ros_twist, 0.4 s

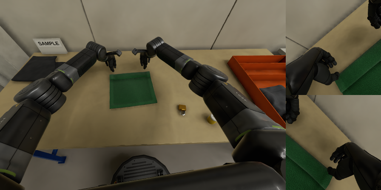R 700 -106 63, -3 5 -100, 98 17 -2, 20, tips 15 29 124, 21 64 125, 4 64 126, -13 65 121, -28 67 109. L 701 96 63, -2 -5 -100, -98 18 1, 21, tips 15 -29 124, 21 -65 125, 4 -64 125, -12 -65 122, -27 -67 109. Base. Head -8 52. Camera 85 -10 585, 58 -9 -81, -14 -99 1

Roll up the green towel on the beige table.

right_twist: {linear: {x: 0.004, y: 0.002, z: -0.001}, angular: {x: 0.01, y: 0.03, z: 0.00}}
right_gripper: {position: 0.020}
right_thumb: {thumb_x: 0.000, thumb_y: 0.000, thumb_z: 0.000}
right_index: {index_x: 0.000, index_y: 0.000, index_z: 0.000}
right_middle: {middle_x: 0.000, middle_y: 0.000, middle_z: 0.000}
right_ring: {ring_x: 0.000, ring_y: 0.000, ring_z: 0.000}
right_little: {little_x: 0.000, little_y: 0.000, little_z: 0.000}
left_twist: {linear: {x: 0.001, y: -0.001, z: -0.001}, angular: {x: 0.00, y: 0.04, z: 0.02}}
left_gripper: {position: 0.021}
left_thumb: {thumb_x: 0.000, thumb_y: 0.000, thumb_z: 0.000}
left_index: {index_x: 0.000, index_y: 0.000, index_z: 0.000}
left_middle: {middle_x: 0.000, middle_y: 0.000, middle_z: 0.000}
left_ring: {ring_x: 0.000, ring_y: 0.000, ring_z: 0.000}
left_little: {little_x: 0.000, little_y: 0.000, little_z: 0.000}
cmd_vel: {linear: {x: 0.000, y: 0.000}, angular: {z: 0.000}}
head: {pan: 0.00, tilt: 0.00}
